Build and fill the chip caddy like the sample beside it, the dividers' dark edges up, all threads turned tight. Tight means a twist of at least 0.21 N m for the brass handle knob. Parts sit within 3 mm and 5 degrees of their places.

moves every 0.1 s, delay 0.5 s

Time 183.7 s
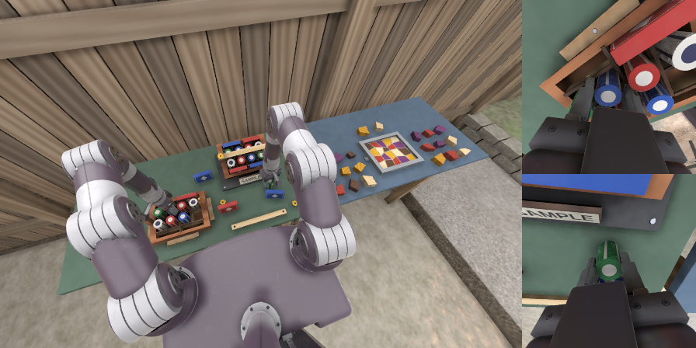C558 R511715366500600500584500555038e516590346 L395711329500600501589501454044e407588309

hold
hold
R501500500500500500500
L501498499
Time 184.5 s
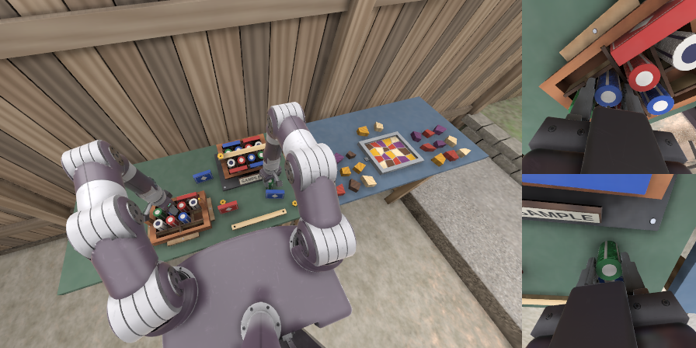C558 R511715366500600500584500555038e516590346 L395711329500600501589501454044e407588309

R500483499 L500481499
R495471496500496500500 L497470500500501500500
R487464492500491500500 L491465499499502500497
R474465486500482500500 L474472501499504499500
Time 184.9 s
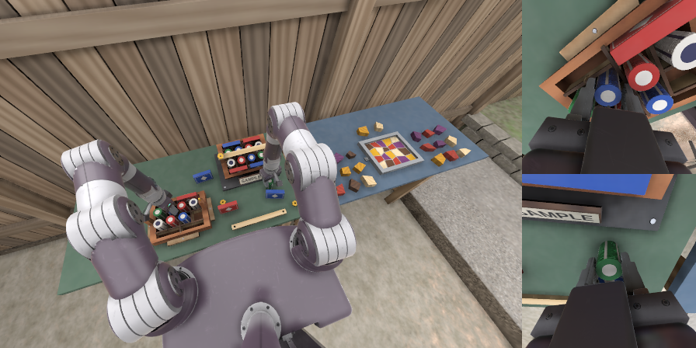C558 R511715366500600500584500555038e517590346 L395711329500600501589501454044e407588309

R462470480500474500500 L458484502500506499500
R456474477500470500500 L449494504500507500500
R454475476500468500500 L449498504500507500500
R455476476499468500500 L464504502500506500500
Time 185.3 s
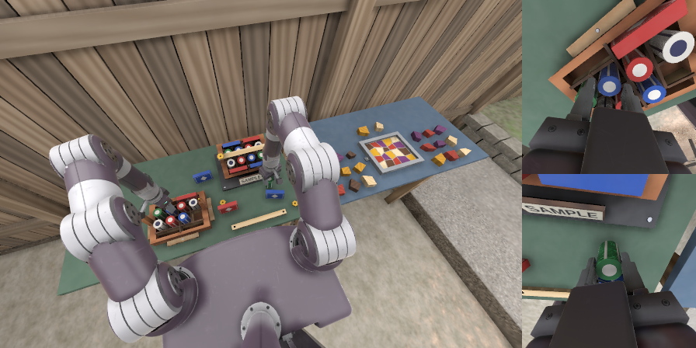C559 R509707365500600500582500558038e516585344 L394703329500600501589501454044e407582307

R456475477499469500500 L480508501500504501500
R457475477500469500500 L493506500
R457475477500468501500 L499502500
R456476476499468501500
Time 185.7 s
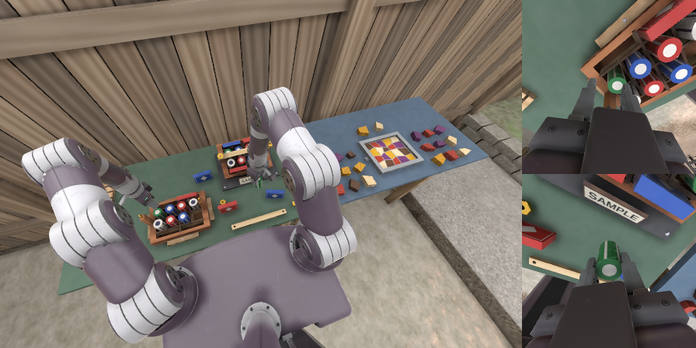C558 R495695358500600501556499583038e507573336 L377697331501600500584500446041e401579302

R455475476499469500500
R456476477500469500500
R456475477500468501500
R456475477500468501500
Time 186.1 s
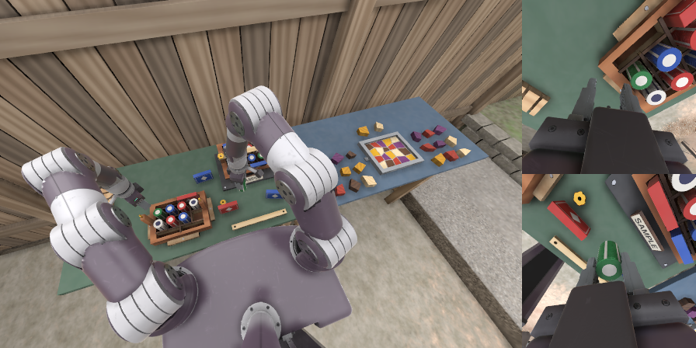C558 R476685348501600501514499599038e497566325 L369699331500600500582500442041e396585301

R456477477500469500500
R455483476500468500500
R455492476500468500500
R463508481499474501500
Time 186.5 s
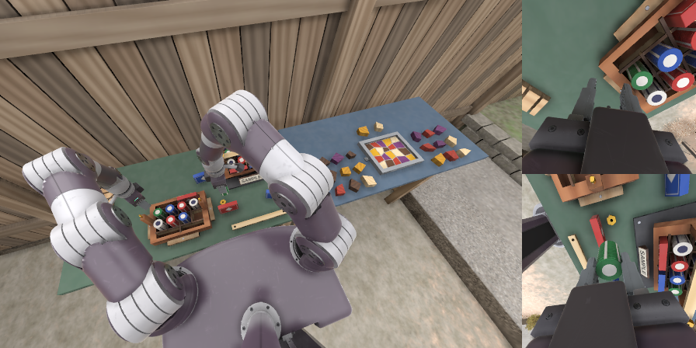C558 R458676339501600500469500595038e490561314 L369699331500600500582500442041e396585301

R474524486499481501500
R483539491500487501500
R489548494500491501500
R492552495500493501500
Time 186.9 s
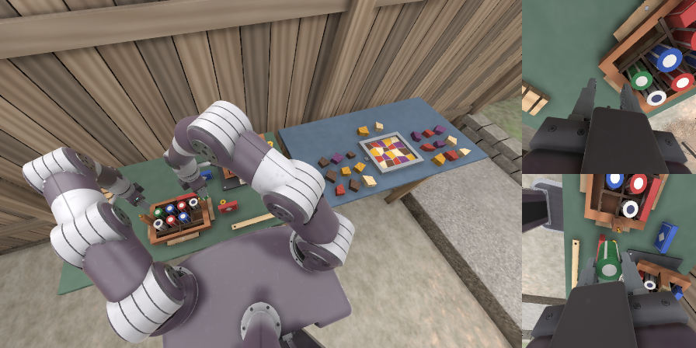C558 R439668330501600501430500572038e483560306 L369699332500600500582500442041e396585301

R493549495500494501500
R496537496
R499524498501499501500
R501511499
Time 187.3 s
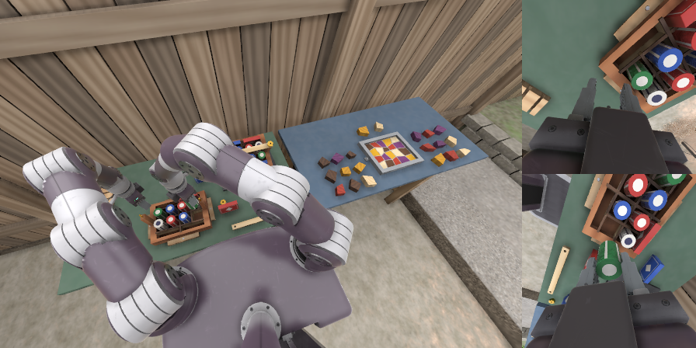C558 R429680325501600500414501552038e475570304 L369699332500600500582500442041e396585301

hold
hold
R501499499
hold
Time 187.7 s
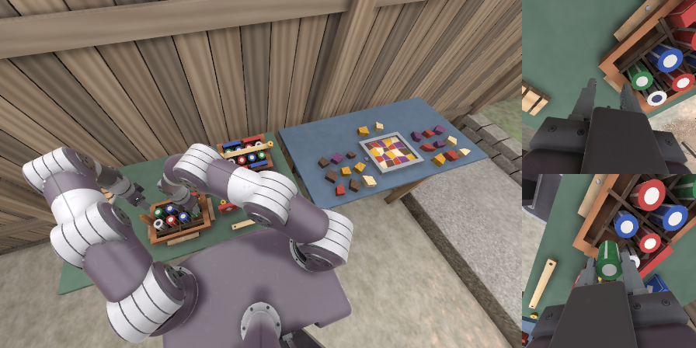C558 R426698323500600500411501546038e468586305 L369699331500600500582500442041e396585301

R501500500
R502502500499500499500
R502508500
R501514500
